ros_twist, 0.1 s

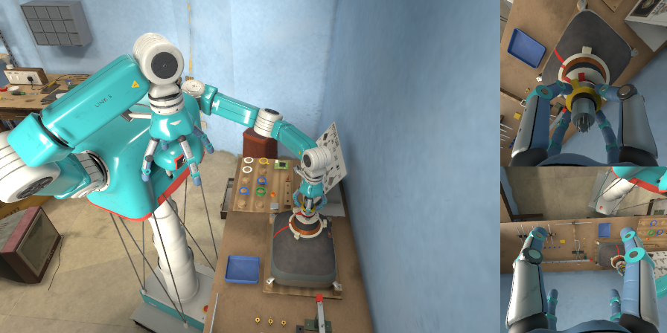R 365 -245 1418, 0 0 -100, 48 88 1, 126, tips 0 -73 123, 72 0 123, 0 72 123, -72 0 123. L 576 128 1017, -1 0 -100, -19 98 1, 47, tips 0 30 122, 30 0 123, 0 -30 123, -31 0 123. Base. Camera 706 -630 1806, -33 70 -63, 91 42 -1

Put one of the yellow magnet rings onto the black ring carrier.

right_twist: {linear: {x: 0.000, y: 0.000, z: 0.000}, angular: {x: 0.00, y: 0.00, z: 0.00}}
right_gripper: {position: 0.126}
right_thumb: {thumb_x: 0.000, thumb_y: 0.000, thumb_z: 0.000}
right_index: {index_x: 0.000, index_y: 0.000, index_z: 0.000}
right_middle: {middle_x: 0.000, middle_y: 0.000, middle_z: 0.000}
right_ring: {ring_x: 0.000, ring_y: 0.000, ring_z: 0.000}
left_twist: {linear: {x: -0.003, y: -0.004, z: -0.025}, angular: {x: 0.00, y: 0.00, z: 0.00}}
left_gripper: {position: 0.033}
left_thumb: {thumb_x: 0.000, thumb_y: 0.000, thumb_z: 0.000}
left_index: {index_x: 0.000, index_y: 0.000, index_z: 0.000}
left_middle: {middle_x: 0.000, middle_y: 0.000, middle_z: 0.000}
left_ring: {ring_x: 0.000, ring_y: 0.000, ring_z: 0.000}
cmd_vel: {linear: {x: 0.000, y: 0.000}, angular: {z: 0.00}}
